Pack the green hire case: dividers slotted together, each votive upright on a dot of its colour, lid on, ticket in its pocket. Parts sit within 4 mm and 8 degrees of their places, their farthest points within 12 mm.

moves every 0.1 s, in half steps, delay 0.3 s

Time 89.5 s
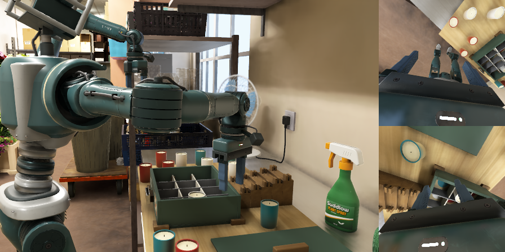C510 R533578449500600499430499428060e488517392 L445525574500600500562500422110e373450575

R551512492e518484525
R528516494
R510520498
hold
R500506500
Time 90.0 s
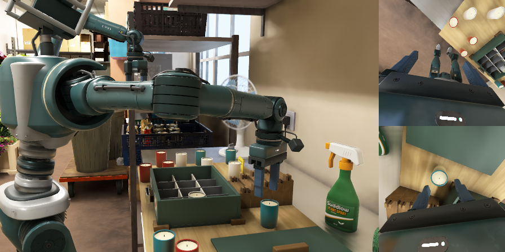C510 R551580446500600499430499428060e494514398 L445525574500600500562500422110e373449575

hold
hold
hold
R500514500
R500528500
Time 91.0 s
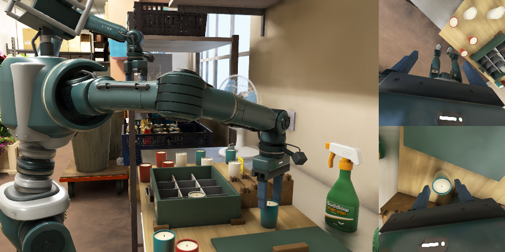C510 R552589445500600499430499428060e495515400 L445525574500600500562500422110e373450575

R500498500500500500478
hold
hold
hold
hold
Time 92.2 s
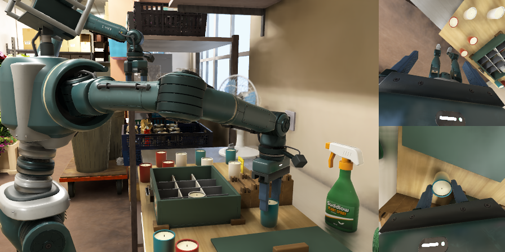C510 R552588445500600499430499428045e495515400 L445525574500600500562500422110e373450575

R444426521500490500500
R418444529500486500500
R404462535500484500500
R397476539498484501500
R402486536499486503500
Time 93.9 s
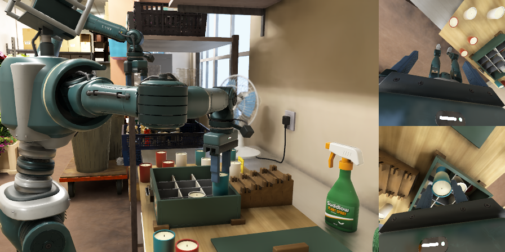C510 R521575458501600499443499418045e487517391 L445525574500600500562500422110e373450575

R500544500
R500542500
R500536500
R500526500
R500518500500500500510
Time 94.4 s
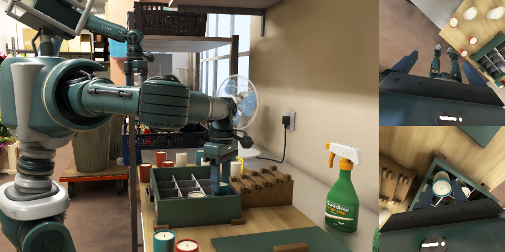C510 R521583458500600499443499418045e488517392 L445525574500600500562500422110e373450575

R500508500500500500505
hold
hold
R500498500 L499500503
R500484500 L490500511e488508517
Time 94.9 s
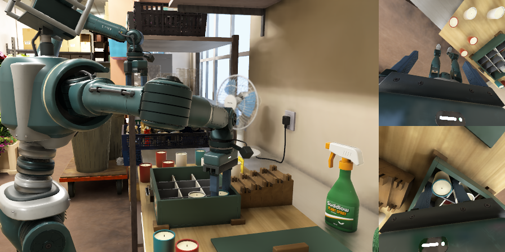C510 R521588458501600499443499418050e489517393 L445525574500600500562500422110e373450575

R497470503 L479500525e475518536
R486460517 L465500543e459530554
R469460534500500500510 L453500557e447542562
R450472558e524480529 L448500564e441550562
R434490576e539470546 L450500563e443554559
R427498586e547466564 L462500551e455548547
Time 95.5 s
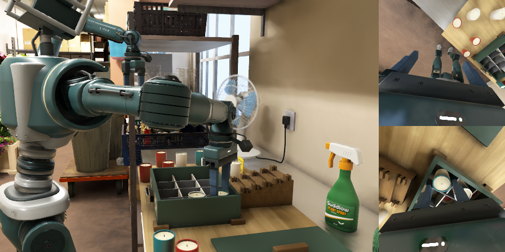C510 R520583459501600499443499418050e488517392 L441525579500600500562500421110e368453582

R423502586e550468576 L474500534e471538533
R425500585e548468586 L486500517e486522517
R425500585e546472600
R425500585e540474607
R425502585e533476615
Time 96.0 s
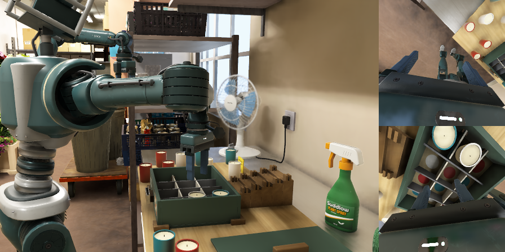C510 R504579479501600499443500418060e499510406 L430526593500600500562500421110e355466595

R424500588e524480623
R425500587e514484626
R425500587e503488626
R427500586e491490625
R428500583
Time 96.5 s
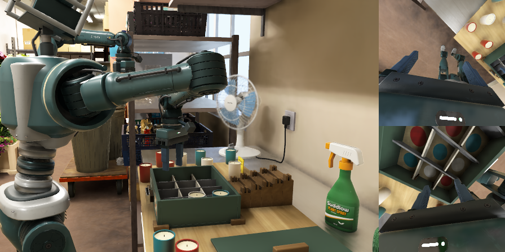C510 R483579505501600499443500417060e510502442 L430526593500600500562500421110e355467596

R433500579
R444502565
R457506550
R477514531
R492520512
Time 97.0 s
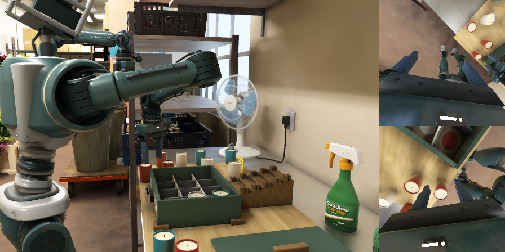C510 R466579525501600500443500418060e507501467 L430526593500600500562500421110e355467596

R500516500
hold
hold
hold
hold
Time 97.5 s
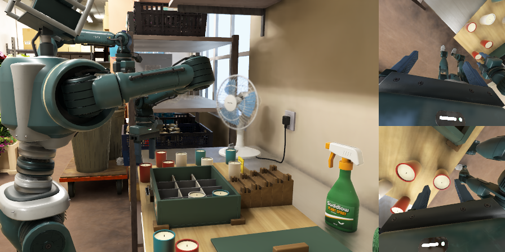C510 R460583533501600500443500418060e505504477 L430525593500600500562500421110e355467596

R501514502
R501528502
R500536500
R499532498
R500520500
hold
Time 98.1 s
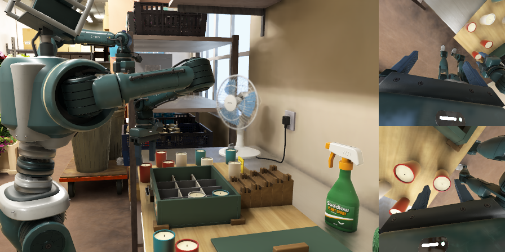C510 R460586533501600500443501418060e505506478 L430526593500600500562500421110e355467596

hold
R500500500501500502478
hold
hold
hold
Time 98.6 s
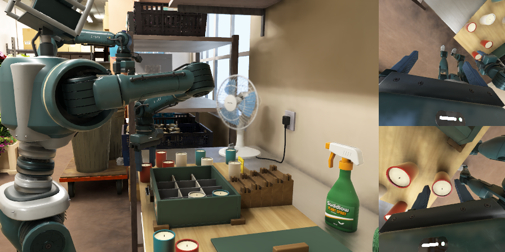C510 R460590533501600500443501418060e505508479 L430526593500600500562500421110e355467596

R500496500
R500486500
R500472500500500500493
R500454500500500500504
R503438497e498458486
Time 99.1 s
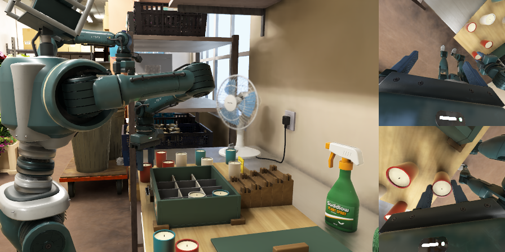C510 R460590533500600500443500418045e505508478 L430526593500600500562500421110e355467596

R510426484
R521424468
R536440444499500498500
R549462425
R555474418
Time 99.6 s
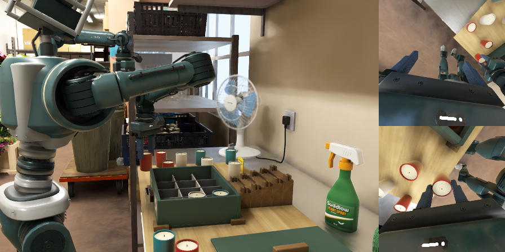C510 R461577531500600501443501418045e505500474 L430526594500600500562500421110e355467596

R555478418
R552488421
R545502429e498512404
R531524453e499516439
R514542478e503520477
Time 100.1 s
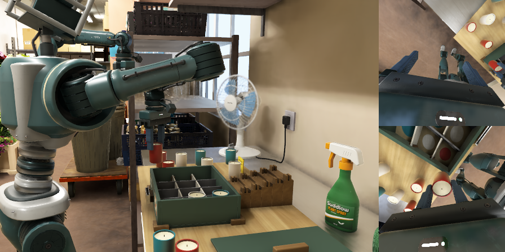C510 R473566513501600501443501418045e509497448 L430526593500600500562500421110e355467596

R504542494e505520498
R500530500e504514505
R500514500e502506504
R500504500
hold
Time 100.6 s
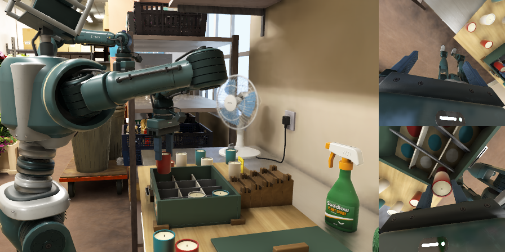C510 R480573502501600500443500418045e509502435 L430526593500600500562500421110e355467596

hold
hold
R500510500
R500522500
R500536500
R500544500
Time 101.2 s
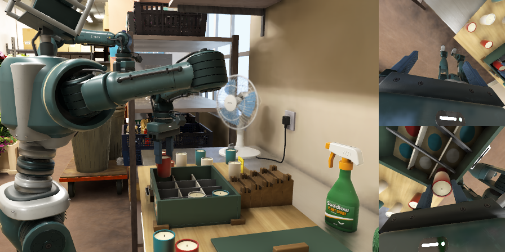C510 R480575502501600500443501418045e509502435 L430526593500600500562500421110e355467596

R500544500
R500536500
R501526502
R500518500500500500510
R500508500500500500505
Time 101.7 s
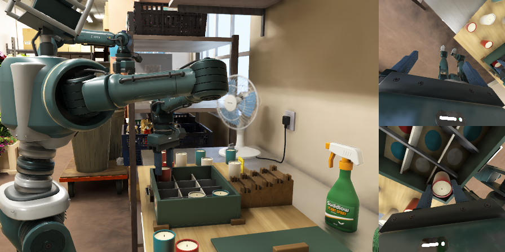C510 R480585502501600500443500418045e510507437 L430526593500600500562500421110e355467596

hold
hold
hold
R500488500
R500472500e498480495
R498452501e496472491
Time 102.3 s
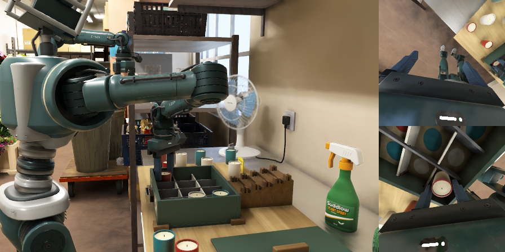C510 R480588502501600500443501418050e511509438 L430526593500600500562500421110e355466596

R500440500e493466485
R500432500
R500434500
R500446500
R500464500
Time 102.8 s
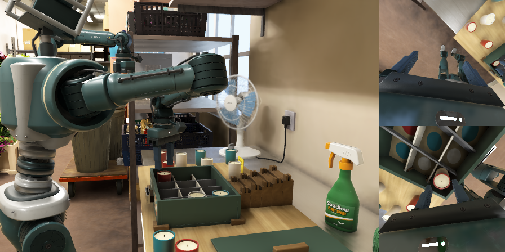C510 R480575502501600500443501418050e509502435 L430526593500600500562500421110e355467596

R500482500
hold
hold
R500500500
hold
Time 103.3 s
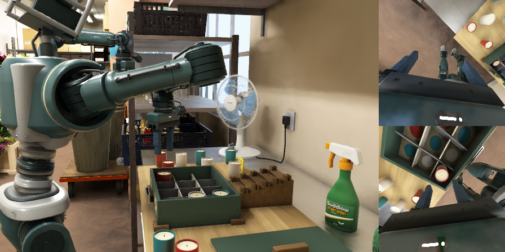C510 R480567502501600500443501418050e508499434 L430525593500600500562500421110e355467596

B500499494
B501498482
B502497469
B502495457
B503493447
B503492437
B504492430
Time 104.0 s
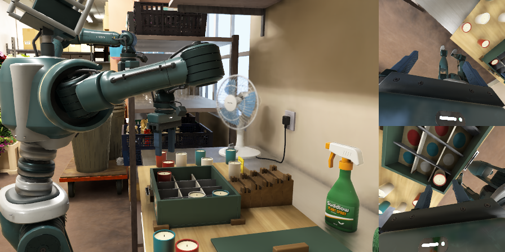C510 R482567494501600500437500422050e505499424 L440526589500600500555500417110e365467598

B503491425
B504491422
B504491421
B504491422
B503491426
